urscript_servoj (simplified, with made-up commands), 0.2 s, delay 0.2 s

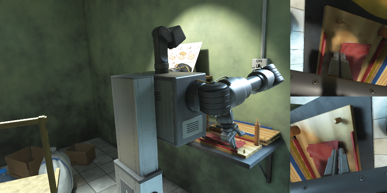R joints 98 5 -124 121 -67 -33 113, 469 -99 843, 42 1 -91, -91 -3 -42, 4. L joints 99 3 -125 122 -67 -32 119, 463 100 843, 42 1 -91, 91 2 42, 2. Torso joints 716. Base. Camera -556 -710 1368, 57 80 -19, 81 -59 -6
right: servoj([1.7084, 0.0949, -2.1613, 2.1179, -1.1672, -0.5714, 1.9665])
right: rq_move(245)
left: servoj([1.7254, 0.0611, -2.1862, 2.1323, -1.1748, -0.5601, 2.0689])
left: rq_move(250)
set_torso([0.716])
set_base([0.000, 0.000, 0.0000])

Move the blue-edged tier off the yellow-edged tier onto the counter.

right: servoj([1.7129, 0.0902, -2.1599, 2.1297, -1.1749, -0.5705, 1.9836])
right: rq_move(216)
left: servoj([1.7299, 0.0585, -2.1847, 2.1445, -1.1815, -0.5598, 2.0840])
left: rq_move(215)
set_base([0.000, 0.000, 0.0001])
